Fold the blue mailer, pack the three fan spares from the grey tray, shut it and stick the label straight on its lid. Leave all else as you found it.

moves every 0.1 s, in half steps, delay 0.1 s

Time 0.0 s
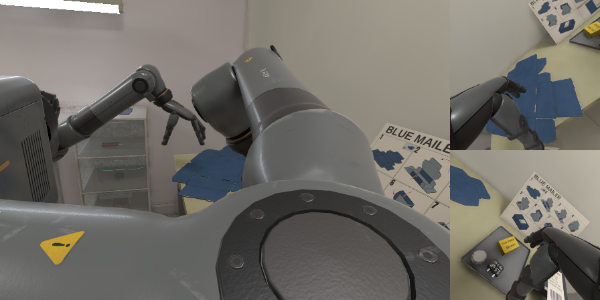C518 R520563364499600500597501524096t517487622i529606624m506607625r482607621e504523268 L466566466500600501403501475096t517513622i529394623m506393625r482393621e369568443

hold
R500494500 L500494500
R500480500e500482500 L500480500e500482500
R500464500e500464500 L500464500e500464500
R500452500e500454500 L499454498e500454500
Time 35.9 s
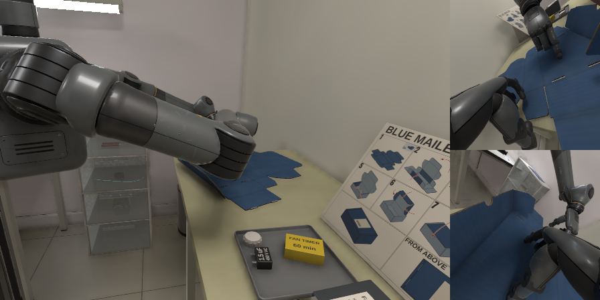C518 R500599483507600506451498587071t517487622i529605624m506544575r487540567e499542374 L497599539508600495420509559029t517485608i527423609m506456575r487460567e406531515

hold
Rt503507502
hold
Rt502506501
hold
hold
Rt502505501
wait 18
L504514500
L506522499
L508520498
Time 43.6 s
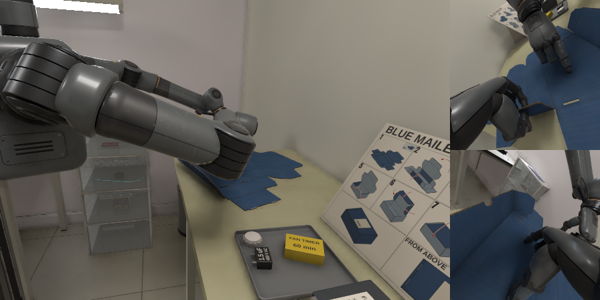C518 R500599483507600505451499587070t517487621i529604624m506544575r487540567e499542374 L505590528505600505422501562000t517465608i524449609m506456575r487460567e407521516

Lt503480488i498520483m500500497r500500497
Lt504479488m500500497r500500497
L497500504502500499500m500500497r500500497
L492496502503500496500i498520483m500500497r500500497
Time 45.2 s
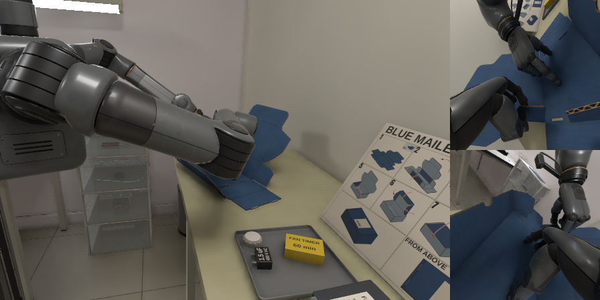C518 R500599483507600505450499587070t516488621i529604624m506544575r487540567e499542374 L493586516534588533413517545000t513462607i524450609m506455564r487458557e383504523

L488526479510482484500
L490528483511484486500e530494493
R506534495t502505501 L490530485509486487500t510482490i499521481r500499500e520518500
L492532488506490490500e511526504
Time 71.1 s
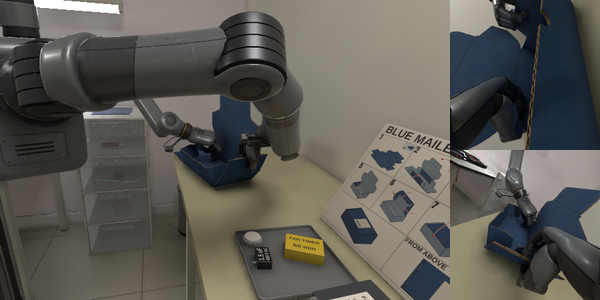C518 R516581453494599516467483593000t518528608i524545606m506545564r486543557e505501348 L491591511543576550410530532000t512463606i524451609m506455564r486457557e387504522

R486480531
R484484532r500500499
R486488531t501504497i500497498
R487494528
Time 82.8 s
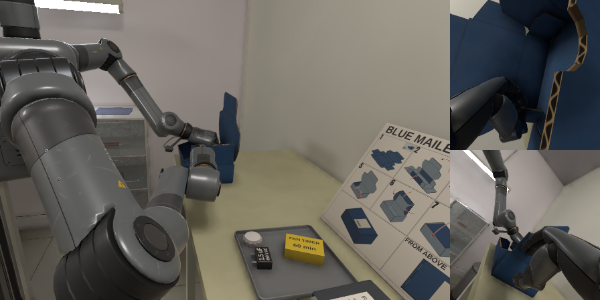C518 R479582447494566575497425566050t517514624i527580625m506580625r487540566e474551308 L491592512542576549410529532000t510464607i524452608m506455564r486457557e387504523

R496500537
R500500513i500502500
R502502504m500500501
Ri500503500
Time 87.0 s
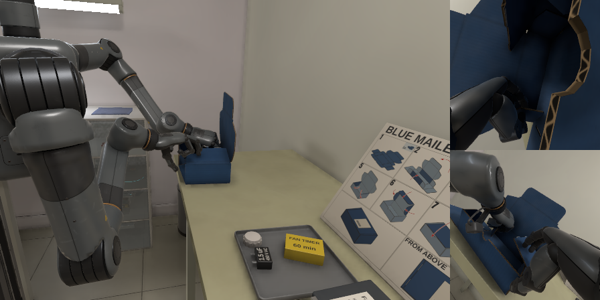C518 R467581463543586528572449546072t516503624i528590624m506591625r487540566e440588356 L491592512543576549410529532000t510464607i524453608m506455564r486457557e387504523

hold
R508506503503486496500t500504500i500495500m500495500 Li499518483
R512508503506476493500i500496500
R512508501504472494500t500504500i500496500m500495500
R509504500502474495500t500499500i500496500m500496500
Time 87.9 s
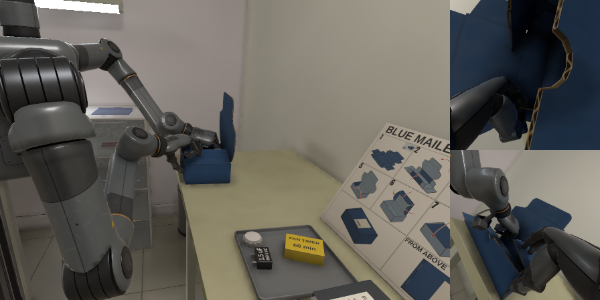C518 R470582464538582542556443561065t517503624i527586625m506584625r487540566e449586344 L491592512543576549410529532000t510464607i524453608m506455564r486457557e387504523

Rt500508500r500500498
Rt501507500i500496500m500498500
Rt501507500m500498500r500500498
Ri500495500m500498500
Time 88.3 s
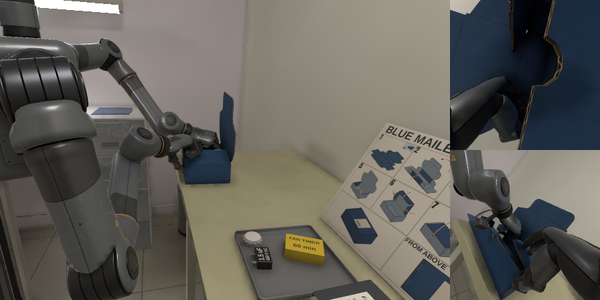C518 R470582464535583543554445563060t516508624i527586625m506581624r487540565e452585343 L491592512542576549410529532000t510464607i524453608m506455564r486457557e387504523

R502502504t501507500m500498500
hold
Rt502507500i500495500m500498500
R502502504498500501500
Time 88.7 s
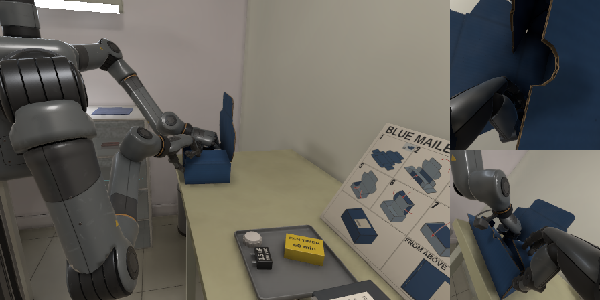C518 R470582464535583543554445563057t515509624i527585625m506579624r487540563e452585343 L491592512542576549410529532000t510464607i524453608m506455564r486457557e387504523

R499500503495506504500t502504500i500499500m500502500
R495498503492512506500t501498500i500504500m500508500r500500502
R490500502490516507500t501493500i501507500m500512500r500500503
R490502502493518508500t501492500i501507500m500511500r500500503 Lt510481490
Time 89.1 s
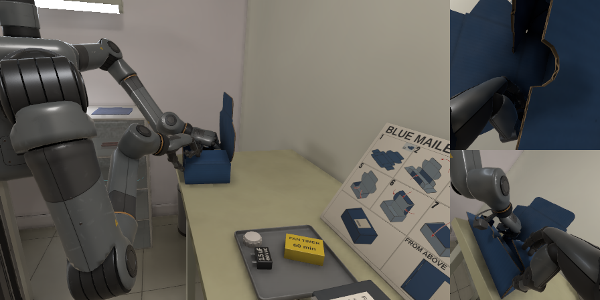C518 R469582463535585539558448563057t516510624i527585625m506581624r487540564e450586346 L491592512542576549410529532000t510464607i524453608m506455564r486457557e387504523

R491502504495518504500i501506500
R493502508496518502500
R494502512500518500500
R496504511501516497500
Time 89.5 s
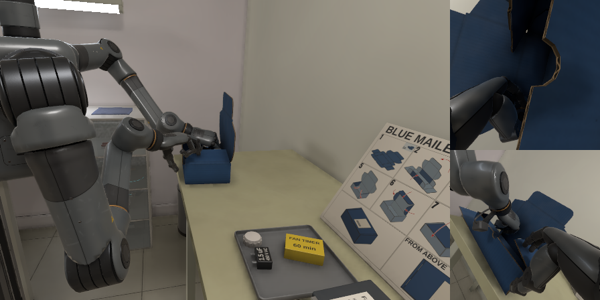C518 R467582464537588531568452556074t517502624i528593625m506592624r487540567e444588353 L491592512542576549410529532000t510464607i524453608m506455564r486457557e387504523

R499504507501510497500
R500502504
Ri500499499
hold
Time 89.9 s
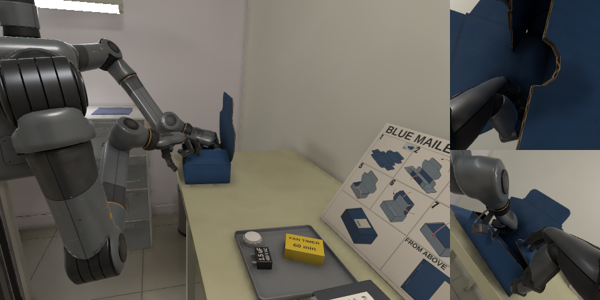C518 R466582465541587529571450550075t517502624i528593625m506592624r487540567e442588357 L491592512543576549410529532000t510464607i524453608m506455564r486457557e387504523

hold
R505502502503486496500t500505500i499494500m500495500
R510502502507472492500i499491501
R512502501507468492500t500505500m500495500e550486447
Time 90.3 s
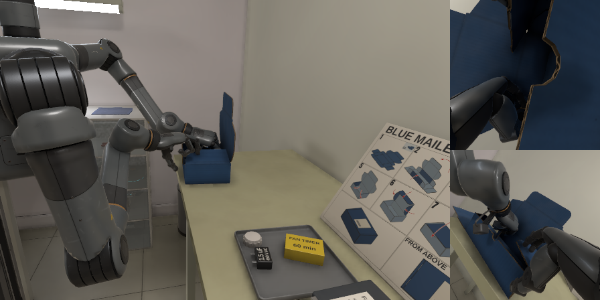C518 R467582465540585533566448554070t517504624i528591624m506590624r487540567e443588355 L490592512543576549410529532000t510464607i524453608m506455564r486457557e387504523

R510502502506472495500t500505500i499493501m500495500e547484455
R509502505503474496500t500505500i500496500m500498500
R509504505500476500500t500515500i499492500m500493500r500500498
R509504505497482504500t501524497i499488499m500490498r500500497
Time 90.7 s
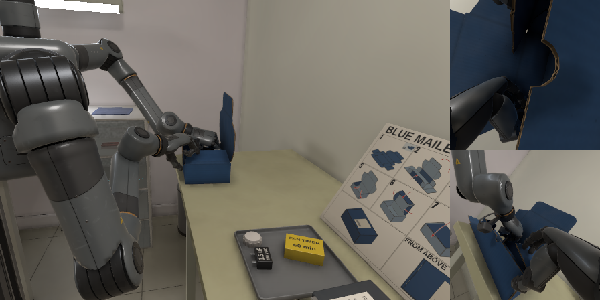C518 R468582466535582544552443564060t517508624i527585625m506585624r487540567e453585345 L491592512542576549410529532000t510464607i524453608m506455564r486457557e387504523

R507504506494486505500t501520498i499490500m500491499
R506502504i499490499m500493499r500500497
Rt499501500i500495500m500497501r500500497
Rt499497501i500498500m500500501
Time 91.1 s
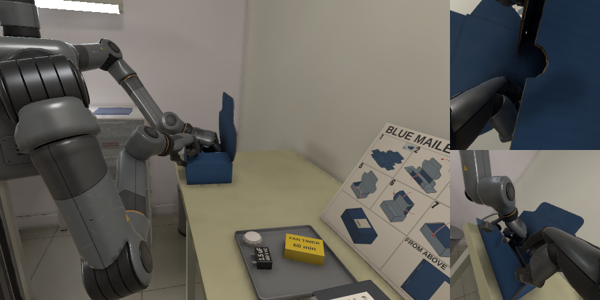C518 R469582467529584545548446569033t518526622i526575624m506574623r487540563e457583343 L491592512542576549410529532000t510464607i524453608m506455564r486457557e387504523

Rt499500500i500495500m500498501r500500497
R503504501496498502500t499499500i500497500r500501498
R504504505486500509500t499499500i500497500r500501499
R505506506476500516500i500498500r500501501 L502508499
R503508507473500517500r500500502
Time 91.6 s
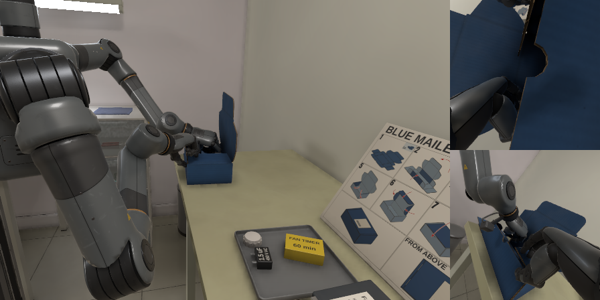C518 R469582467527587542549450572032t518524623i526572625m506573624r487541560e458583345 L491592512542576549410529532000t510464607i524453608m506455564r486457557e387504523

R503508507471502518500t499499500r500500503
R506508508472502520500r500499503
R506510508472502520500t499494501i500503501m500503501
R505510506472504520500t500498500i500504500m500504501r500500502
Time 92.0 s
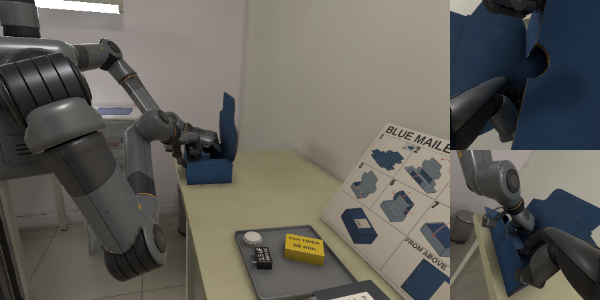C518 R470584467515596523555473579032t517523623i526571625m506572624r487541563e461583356 L491592512542576549410529532000t510464607i524453608m506455564r486457557e387504523

R505510506472506520500t500489501i501511500m500511501e511490555
R504510505474508519500t500496500i500504500m500505501r500500503e523482549
R506510504475510518500t500492500i501507500m500509500e531478543
R508508503479510517500t500495500m500507501e532476534
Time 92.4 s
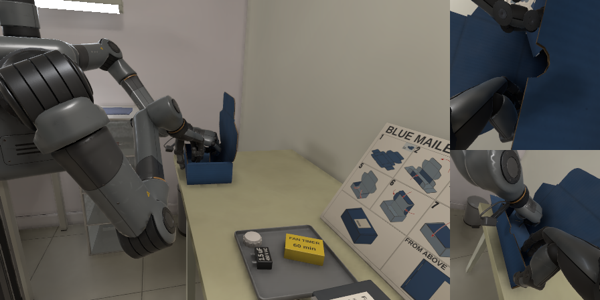C518 R469586468501600502560498580048t517515624i527580625m506579624r487541565e464580368 L491592512542576549410529532000t510464607i524453608m506455564r486457557e387504523

R507506501482510513500m500508500e528478527
R504504500490506507500
hold
Rm500501500
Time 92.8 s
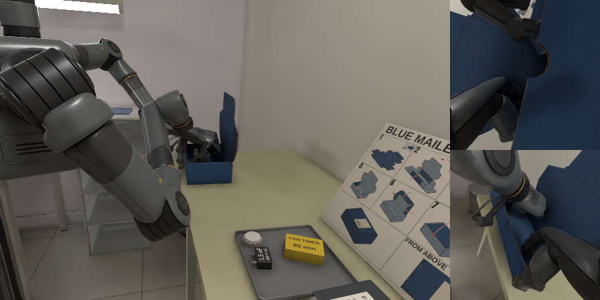C518 R470587468491599490564513575058t517510624i527583625m506586624r487541567e469576373 L491592512542576549410529532000t510464607i524453608m506455564r486457557e387504523

Rm500500501
Rm500499501
R501502497500494500500m500498501
R501504493503480501500m500497500
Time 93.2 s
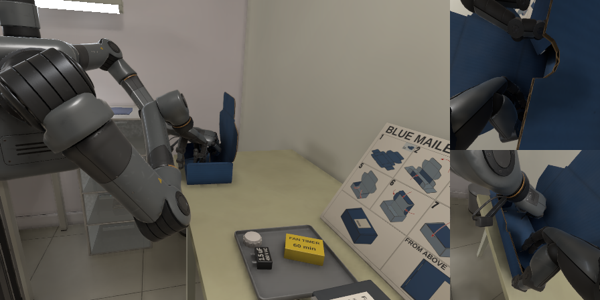C518 R470587468491599490564513575059t517510624i527583625m506587625r487541567e469576373 L491592512542576549410529532000t510464607i524453608m506455564r486457557e387504523

R501506488503472501500
R505506487502468499500m500496500
R506504490504468498500 Li499518482
R510504493504472500500m500496500
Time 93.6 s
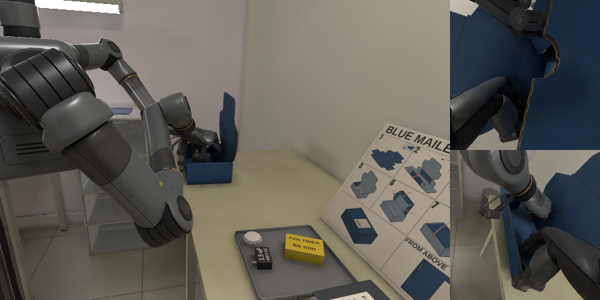C518 R470587465494599490549511586059t517510624i527583625m506586625r487541567e471576368 L491592512542576549410529532000t510464607i524453608m506455564r486457557e387504523

R513502494503476501500m500496499
R516502497504480498500m500496499
R519502502504488498500
R518500505504498500500
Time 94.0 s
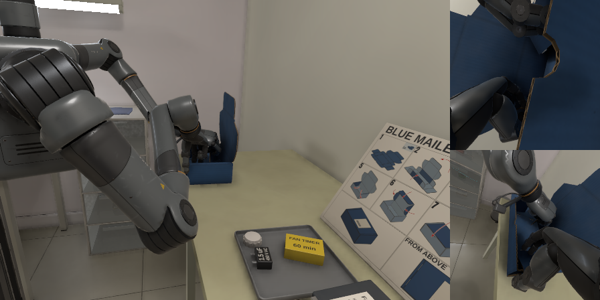C518 R473587464497600493532508594057t517510624i527583625m506583624r487541567e474575363 L491592512542576549410529532000t510464607i524453608m506455564r486457557e387504523

R514500507
R508502503502502499500
hold
Rm500500501
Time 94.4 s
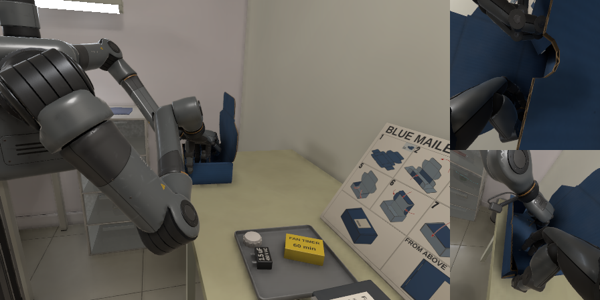C518 R475587465497600495531505595057t517509624i527583625m506582624r487541567e474575362 L491592512542576549410529532000t510464607i524453608m506455564r486457557e387504523

R503502501
R503502501498498501500t500499500i500495500
R501504502498494501500
R500504500498492501500
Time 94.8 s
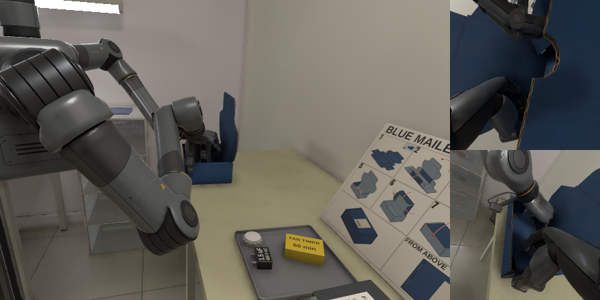C518 R475587465497600495530506595057t517509624i527582625m506582625r487541567e474575362 L491592512542576549410529532000t510464607i524453608m506455564r486457557e387504523

R499504498494490501500i500495500
R499504498490490502500i500495500
R499506498490490502500i499495500
R499506498490492502500i499494500
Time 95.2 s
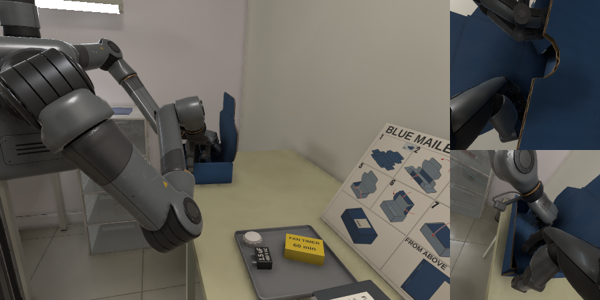C518 R475588465497600491524509597055t517508624i526576625m506583625r487541567e476574363 L491592512542576549410529532000t510464607i524453608m506455564r486457557e387504523

R500504496490494502500i499494500
R500504496491496504500i499494500
R501504497495496503500t500501500i500498500
R503502496494496501500t500507500i500496499m500496499r500500499
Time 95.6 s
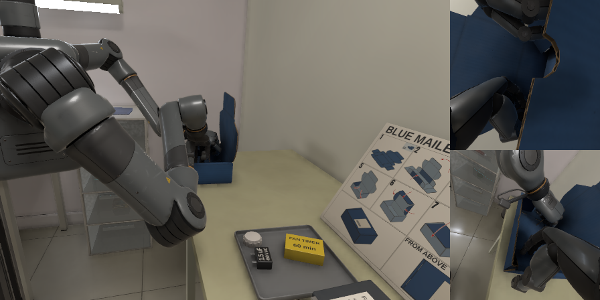C518 R475589464496599484519516597052t517508624i526570625m506583625r487541567e477572365 L491592512542576549410529532000t510464607i524453608m506455564r486457557e387504523

R504502494t500508500i500495499m500496499r500500498
R502502495496500502500m500495499
R502502495495500503500r500500498
R504502494t500505499i499493499m500494499
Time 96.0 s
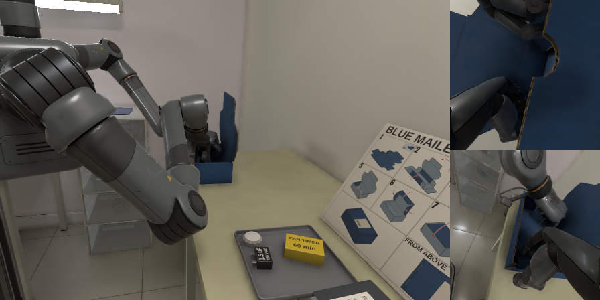C518 R475589463496598481517519597043t517515624i525569625m506580624r487541565e478572366 L491592512542576549410529532000t510464607i524453608m506455564r486457557e387504523

R504502494500504500500
R503500492508506498500t500504500i499493499m500494500
R505498487518506496500t500503500i499494499m500495500
R504500485526506494500t500503500i499494499m500495500
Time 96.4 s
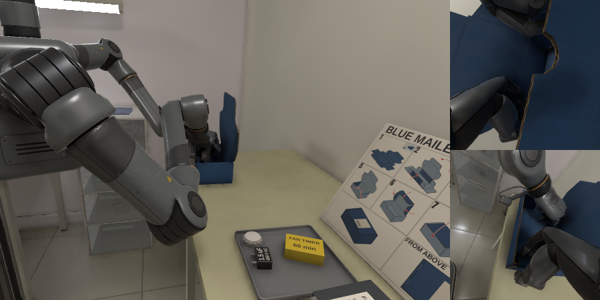C518 R475589462495598482518518597035t517520623i525565625m506576624r487541564e477572364 L491592512542576549410529532000t510464607i524453608m506455564r486457557e387504523

R501502488528508493500t500503499i499494499m500495499
R501502493524508495500t500503499i499494499m500495499 L500510500
R501502497518506496500t500503500i499494499
R501502497512504497500i499494499m500496500
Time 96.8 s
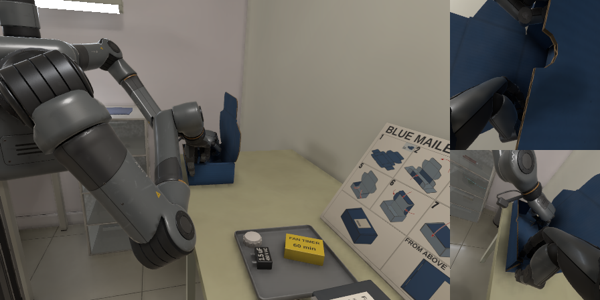C518 R475589460499600501524499597028t517523623i525562625m506573624r487541564e473576354 L491592512542576549410529532000t510464607i524453608m506455564r486457557e387504523

Rt500502500i499494499m500496500e498500486
Rt501504499i499493498m500495499
R500502500t501505499i499492498m500495499r500500499
Rt501506499i499492498m500494499
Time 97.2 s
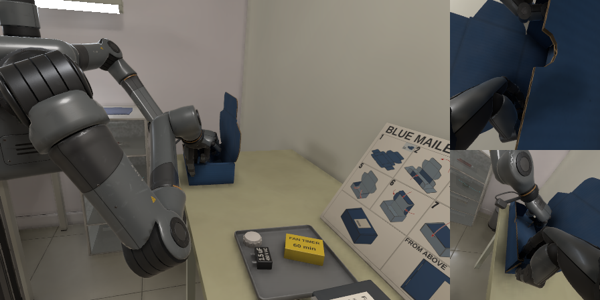C518 R475589460501600506525494597024t517525623i525560625m506570624r487541564e472577351 L491592512542576549410529532000t510464607i524453608m506455564r486457557e387504523

Rt500506499i499492498
Rt501508499i499492498m500495499r500500499
Rt501510498i499491497m500495498
Rt501511498m500494499
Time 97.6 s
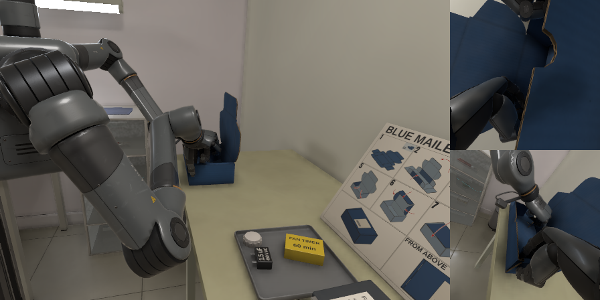C518 R475589460501600506525494597019t517527623i524557625m506567624r487541563e472577351 L491592512542576549410529532000t510464607i524453608m506455564r486457557e387504523

Rt501512497i499490497m500494498r500501499
Rt502513497m500494498r500501498
Rt502514496i499490497m500493498
Rt502516496i499490497r500500498
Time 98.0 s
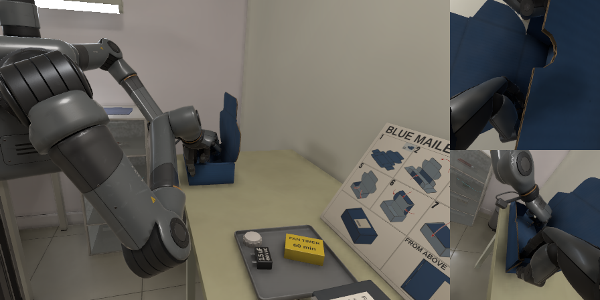C518 R475589460501600506525494597015t516528623i524555625m506564624r487541561e471577351 L491592512542576549410529532000t510464607i524453608m506455564r486457557e387504523

hold
Rt502518495i499489496m500493498
Rt503520494i499488495m500492497
Rt503521494i499487496m500491497r500501499
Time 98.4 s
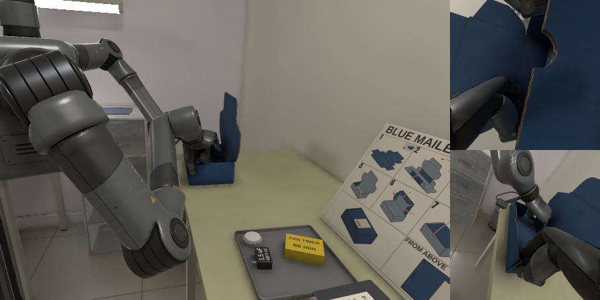C518 R475589460501600506525494597013t516529623i524553625m506563624r487541560e471577351 L491592512542576549410529532000t510464607i524453608m506455564r486457557e387504523

Rt503522493i499486495
Rm500491497
Rt503523492i499486494m500491496
R504502503504498500500t503524491m500490496
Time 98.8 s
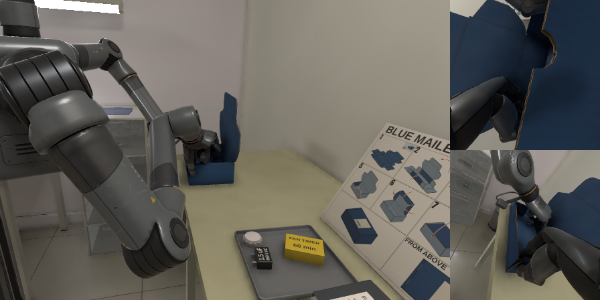C518 R475589460501600506525494597011t516530623i524552625m506562624r487542559e471577351 L491592512542576549410529532000t510464607i524453608m506455564r486457557e387504523

R503502501508494498500t503526491i499486494
R502502499510494498500t503527490i499485494
hold
Rt504528489i499483493m500489495
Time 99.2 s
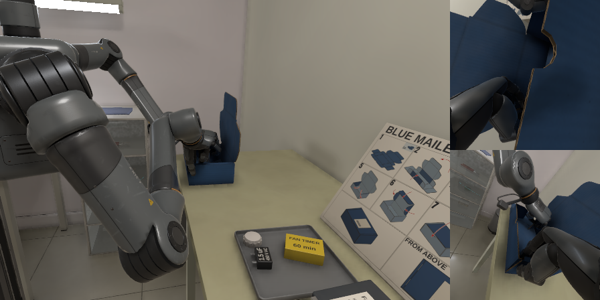C518 R475589460501599511522489597010t516531623i524552625m506561624r487542559e471577348 L491592512542576549410529532000t510464607i524453608m506455564r486457557e387504523

hold
Rt504529488i499482492m500488494r500500499
R502504504494504501500t504530487
R503508505482508504500
R503512507477510507500t505532486i498481491m500487494r500500499
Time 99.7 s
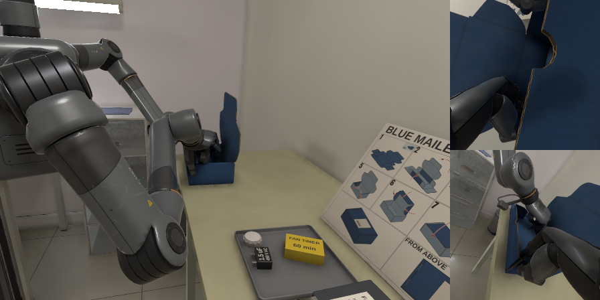C518 R475589460501599510523490597009t516531623i524552625m506561624r487542558e471577348 L491592512542576549410529532000t510464607i524453608m506455564r486457557e387504523

R503518505477512507500
R504524503480512505500t506535484m500487494
R504530503483510506500
R504536500485508505500t507535485i499482491m500485493
